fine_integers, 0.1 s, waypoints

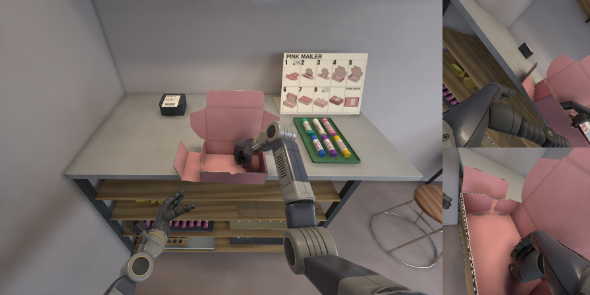R 641 -78 868, -3 5 -100, 77 63 1, 11, tips 15 33 124, 21 59 125, 4 60 125, -13 60 122, -27 62 110. L 488 112 840, 57 -81 -10, -79 -58 19, 96, tips 73 29 100, 21 -106 124, 4 -106 125, -13 -107 122, -28 -103 103. Base. Head 0 42. Camera 113 1 1427, 74 0 -67, 0 -100 0
64134,-7829,86780,-13251,-27995,-503,1142,1454,3321,12449,2127,5948,12526,401,5978,12538,-1261,6007,12175,-2708,6224,10962,48820,11185,83962,17666,-7163,14521,9600,7267,2899,9953,2102,-10599,12411,389,-10633,12522,-1251,-10675,12163,-2756,-10336,10276,0,0,0,21,7343

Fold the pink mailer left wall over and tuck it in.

63931,-7797,85566,-13142,-27850,-368,1657,1252,3418,12447,2130,5892,12595,305,7085,12985,-1264,6023,12179,-2715,6219,10964,49097,11148,83902,17723,-7199,14412,9600,9109,2450,8534,2095,-10625,12418,395,-10654,12519,-1242,-10613,12167,-2786,-10497,10169,7,7,2,34,7364
